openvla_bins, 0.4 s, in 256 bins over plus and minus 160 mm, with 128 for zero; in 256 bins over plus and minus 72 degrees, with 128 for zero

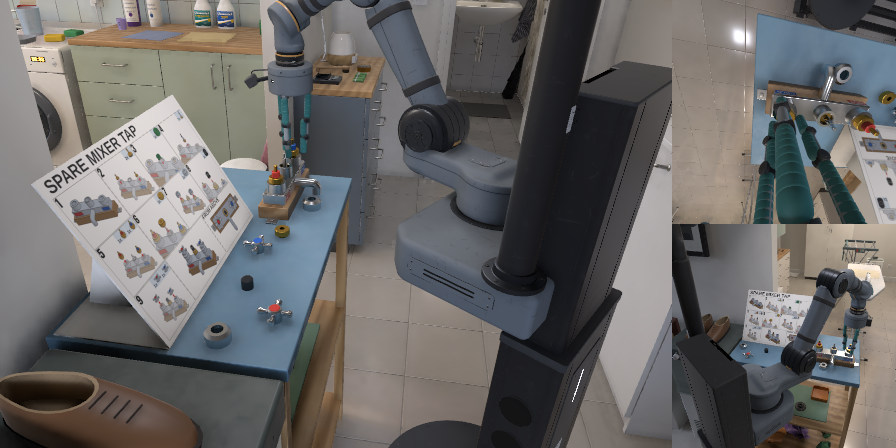R -104 -184 1258, -1 86 50, 68 38 -63, 37. Base. Camera 563, 2 -87 -50

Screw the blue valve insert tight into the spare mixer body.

128 128 128 130 56 86 74 128 128 128
